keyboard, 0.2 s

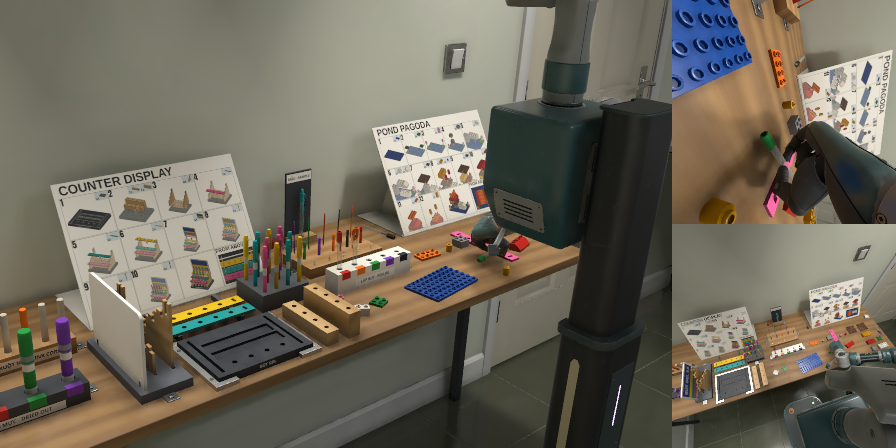R 424 771 1790, 38 81 45, -76 -1 65, 1, tips 18 35 106, 19 57 107, 6 44 65, -10 41 58, -22 41 52. Base. Camera 785, 1 37 93, 100 -4 0

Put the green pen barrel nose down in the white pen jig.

> a3 r11 s3 x1 index 0 -1 0 ring 0 2 -2
